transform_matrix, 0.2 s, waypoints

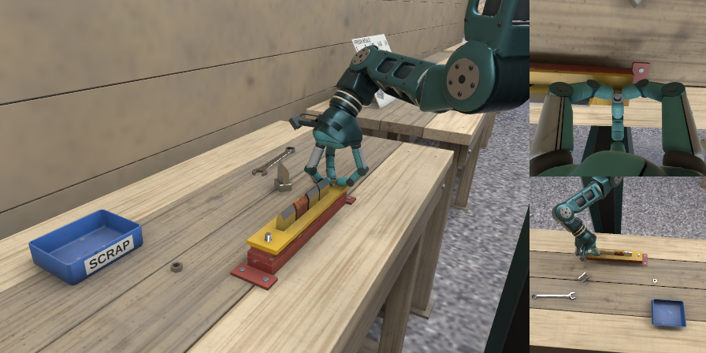R 268 -197 49, 0 0 -100, -78 -63 0, 15, tips 0 -16 136, 14 8 136, -14 8 136. Base. Camera 301 563 389, 13 -91 -40, -99 -15 1
matrix: 0.627 -0.779 0.004 0.268 -0.779 -0.627 -0.003 -0.197 0.005 -0.001 -1.000 0.049; gripper: 0.015; thumb: 0.000 -0.016 0.136; index: 0.014 0.008 0.136; middle: -0.014 0.008 0.136
base: 0.000 0.000 0.000

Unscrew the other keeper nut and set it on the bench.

matrix: 0.248 -0.969 0.002 0.268 -0.969 -0.248 -0.004 -0.197 0.005 -0.001 -1.000 0.049; gripper: 0.019; thumb: 0.000 -0.019 0.136; index: 0.016 0.009 0.136; middle: -0.015 0.009 0.136
